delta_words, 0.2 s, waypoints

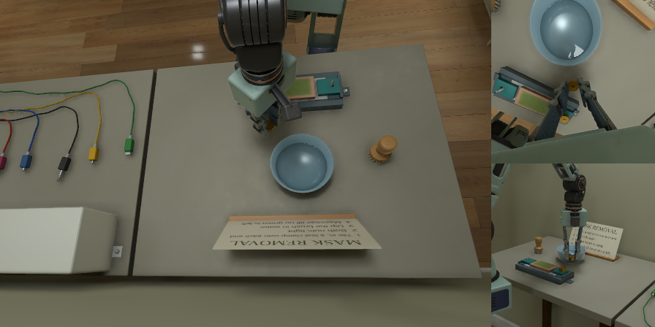R -25 528 269, -1 100 0, -70 -1 -71, 24. Base. Camera 594, -13 94 32, 99 14 0

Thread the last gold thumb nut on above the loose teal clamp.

R right 29 up 8 away 19 tipaway 1 ccw 24 close 7 B500500500
